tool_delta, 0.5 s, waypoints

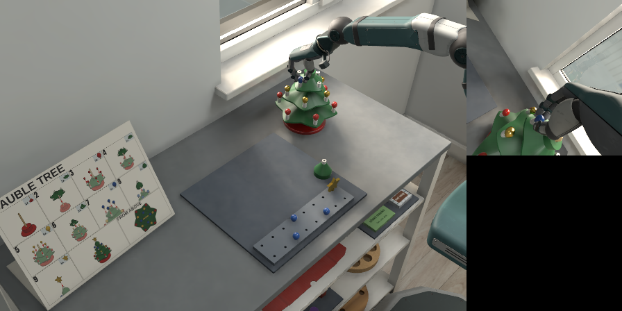R 207 995 1410, 6 99 10, -84 0 54, 11, tips 14 33 124, 24 58 125, 7 59 125. Camera 1195, 0 68 73, 100 0 0

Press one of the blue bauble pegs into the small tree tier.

R501487499500500500489t501506499i500498500m500496499
